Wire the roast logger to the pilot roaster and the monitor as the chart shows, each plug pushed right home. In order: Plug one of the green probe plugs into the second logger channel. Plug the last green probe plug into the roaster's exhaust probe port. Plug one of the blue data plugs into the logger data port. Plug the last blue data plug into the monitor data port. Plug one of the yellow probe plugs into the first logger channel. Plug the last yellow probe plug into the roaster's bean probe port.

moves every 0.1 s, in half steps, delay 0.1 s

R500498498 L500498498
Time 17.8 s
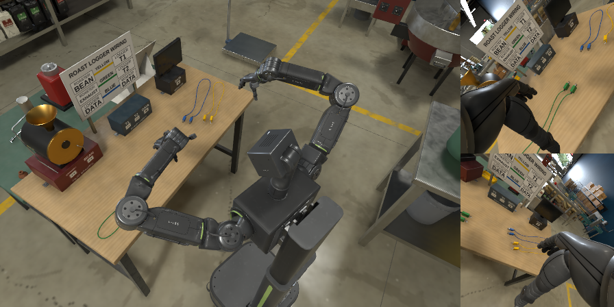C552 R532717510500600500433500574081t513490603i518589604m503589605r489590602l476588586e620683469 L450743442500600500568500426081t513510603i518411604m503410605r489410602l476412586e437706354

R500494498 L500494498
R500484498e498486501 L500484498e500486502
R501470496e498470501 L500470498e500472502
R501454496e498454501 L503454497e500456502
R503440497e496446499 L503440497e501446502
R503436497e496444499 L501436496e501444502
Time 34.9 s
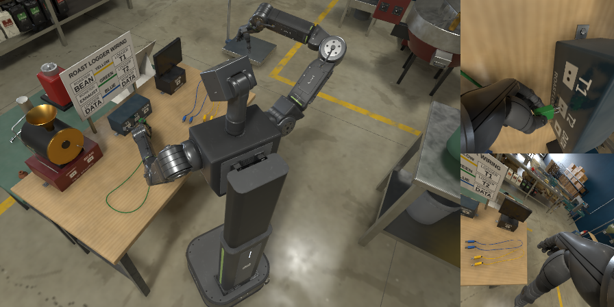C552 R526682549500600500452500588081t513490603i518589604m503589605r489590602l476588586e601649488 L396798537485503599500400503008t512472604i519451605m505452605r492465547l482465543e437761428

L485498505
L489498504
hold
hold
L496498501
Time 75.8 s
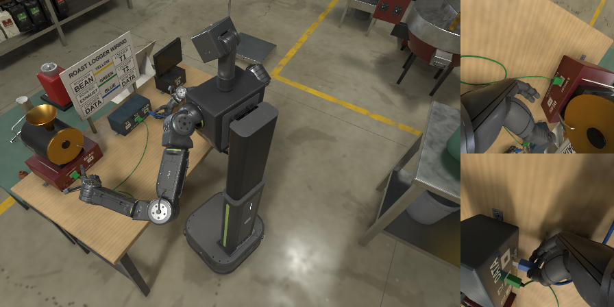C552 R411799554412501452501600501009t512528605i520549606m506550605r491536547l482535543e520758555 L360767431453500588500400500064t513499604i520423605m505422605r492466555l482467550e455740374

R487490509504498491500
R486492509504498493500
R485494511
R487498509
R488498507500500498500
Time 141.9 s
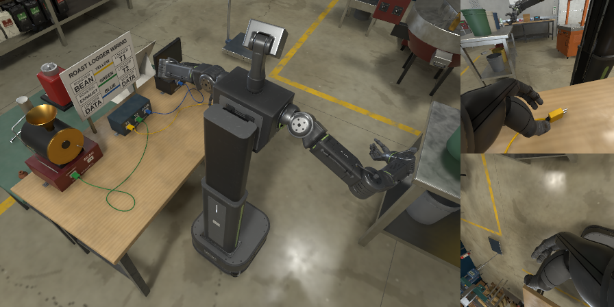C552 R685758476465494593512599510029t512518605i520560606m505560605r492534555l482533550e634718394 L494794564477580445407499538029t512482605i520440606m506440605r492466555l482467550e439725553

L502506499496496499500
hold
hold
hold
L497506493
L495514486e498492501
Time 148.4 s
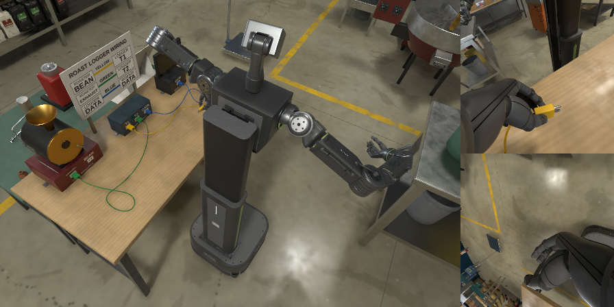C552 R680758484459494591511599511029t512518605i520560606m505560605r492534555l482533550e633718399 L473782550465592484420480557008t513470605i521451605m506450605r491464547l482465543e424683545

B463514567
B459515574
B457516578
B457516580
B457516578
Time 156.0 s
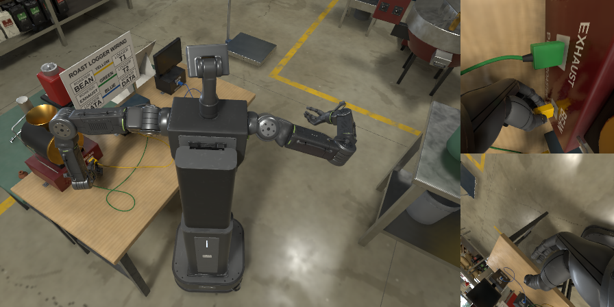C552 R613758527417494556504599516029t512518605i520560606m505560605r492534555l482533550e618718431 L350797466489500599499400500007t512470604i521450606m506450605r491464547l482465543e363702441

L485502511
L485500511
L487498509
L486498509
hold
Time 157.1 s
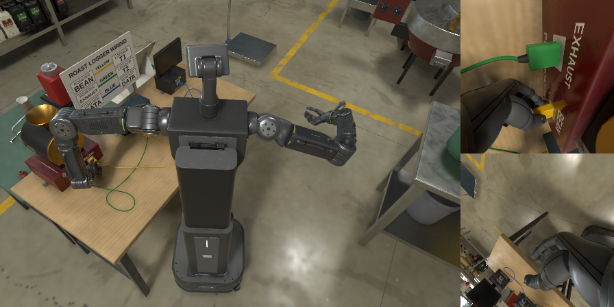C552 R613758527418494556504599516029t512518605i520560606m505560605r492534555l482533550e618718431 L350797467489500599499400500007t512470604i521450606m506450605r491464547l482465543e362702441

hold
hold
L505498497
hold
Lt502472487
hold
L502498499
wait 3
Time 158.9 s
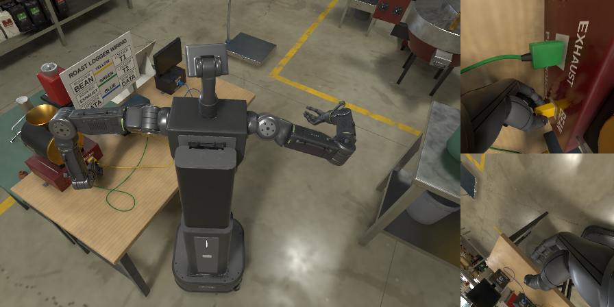C552 R613758527417494556504599516029t512518605i520560606m505560605r492534555l482533550e618718431 L350797467489500599499400500014t513473605i522447606m506447605r491464547l482465543e363702441

Li499494499m499494500r500502505l500502504
Li499498500m499499500r500500504l500501503
Li499500500r500500503l500500502
Lm500501500r500500503l501500501
L501498496r500500502l501500501
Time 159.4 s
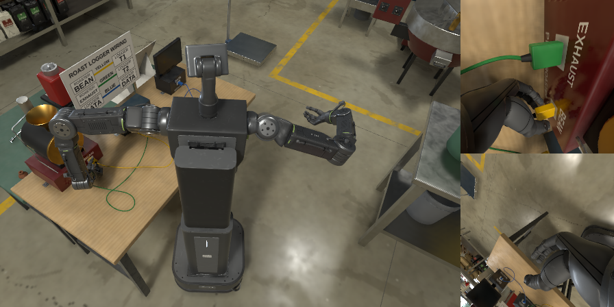C552 R613758527417494556504599516029t512518605i520560606m505560605r492534555l482533550e618718431 L350797467489500599499400500028t513481605i520440605m505441605r491465553l482467547e363702441

L505498487l500500501
L510496474r500500501l500500501
L514492460l500500501
L514480448l500500501
L516462440r500501501l500500501e498478491
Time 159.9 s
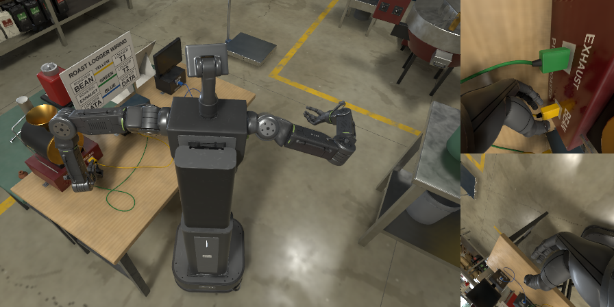C552 R613758527417494556504599516029t512518605i520560606m505560605r492534555l482533550e618718431 L352796461489500599499400500028t513481605i520441605m505441605r491465555l482467549e363702440

Re501496502 L523442438t500504500i500496500m500496500e500462492
L533426438t500510500i500490500m500490500l501500501
L547418441500502500500t500515500i500486500m500485500
L562414445t500515500i500486500m500486500e505436479
L572416447e509434463
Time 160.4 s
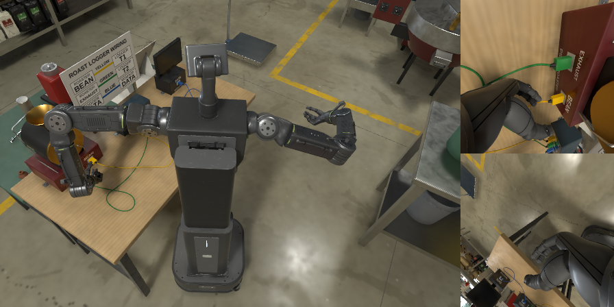C552 R613758527418494556504599516029t512518605i520560606m505560605r492534555l482533550e618718431 L360782448489501599499400501054t513494605i520427605m505427605r491466556l482467550e363692438

L578422451e513436454
L572430456e515444452
L558446464e513458464
L538462478
L519480490
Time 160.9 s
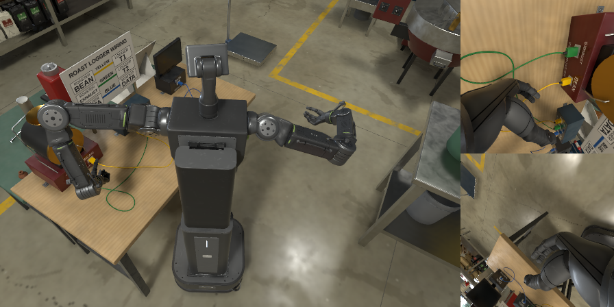C552 R613758527418494556504599516029t512518605i520560606m505560605r492534555l482533550e618717431 L374768440489501599499400501064t513499605i520423605m505423605r491466556l482467550e365680430

hold
hold
hold
hold
hold
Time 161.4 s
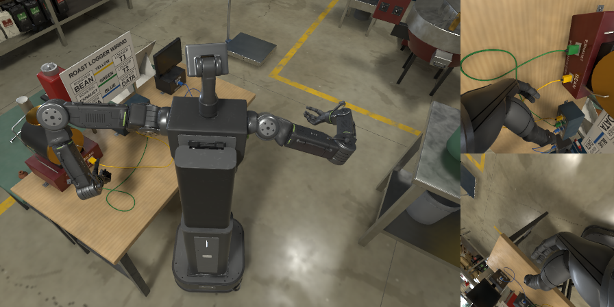C552 R613758527418494556504599516029t512518605i520560606m505560605r492534555l482533550e618717431 L375767439489500599499400500064t513499605i520423605m505423605r491466556l482467550e365680429

hold
hold
hold
hold
hold
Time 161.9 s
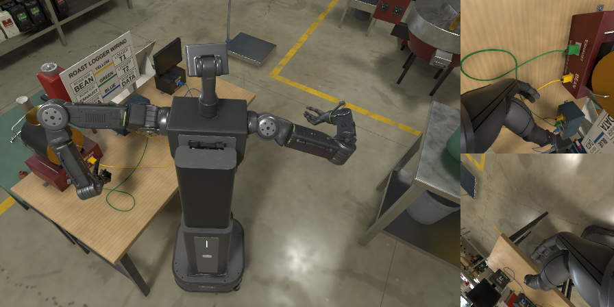C552 R613758527417494556504599516029t512518605i520560606m505560605r492534555l482533550e618717431 L375767439489500599499400500064t513499605i520423605m505423605r491466556l482467550e365680429

done
